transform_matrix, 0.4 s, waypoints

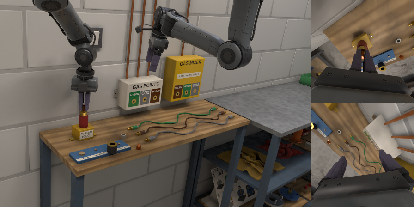R 426 -212 298, 18 6 -98, 87 -47 13, 94. L 457 84 135, 0 0 -100, -64 -77 0, 11. Base. Camera -637 682 636, 70 -62 -35, -63 -77 11
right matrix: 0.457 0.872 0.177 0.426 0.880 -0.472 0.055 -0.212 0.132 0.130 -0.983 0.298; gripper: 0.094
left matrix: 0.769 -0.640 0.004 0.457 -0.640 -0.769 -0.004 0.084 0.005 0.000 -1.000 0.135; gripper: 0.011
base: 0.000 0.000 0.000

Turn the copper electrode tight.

right matrix: 0.457 0.872 0.177 0.426 0.880 -0.472 0.056 -0.212 0.132 0.130 -0.983 0.298
left matrix: 0.773 -0.634 0.004 0.457 -0.634 -0.773 -0.004 0.084 0.005 0.000 -1.000 0.135; gripper: 0.026
